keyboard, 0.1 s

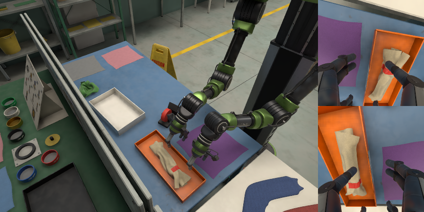R 59 859 577, -6 100 -5, 81 7 58, 65, tips 0 -41 145, 12 41 147, -12 41 147. L 148 859 459, -6 100 -4, -74 -7 -67, 67, tips 0 42 145, 12 -42 146, -12 -42 146. Base. Camera 944, -2 72 69, 100 3 0

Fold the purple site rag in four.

R> d13 f2 w8 x2 thumb 0 -2 0 L> d15 f2 w6 i1 l1 x4 thumb 0 3 0 index 0 -1 0 middle 0 -2 0
